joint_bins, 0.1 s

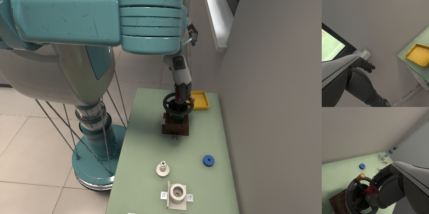R joints 106 18 -115 111 80 -102 163, 424 -145 959, 0 0 -100, 33 -94 0, 19, tips 16 29 124, 24 63 125, 6 64 125. L joints 43 36 -42 136 27 -108 57, 422 164 985, 0 0 -100, -100 0 0, 96, tips 15 12 123, 21 -106 124, 4 -106 125. Torso joints 328. Base. Camera 386 -591 1387, -3 67 -74, 100 8 2

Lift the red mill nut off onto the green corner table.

131 133 125 139 115 134 112 12 127 125 129 128 129 128 128 129 128 128 128 128 128 128 128 128 255 128 128 128 128 128 128 128 128 128 128 128 128 128
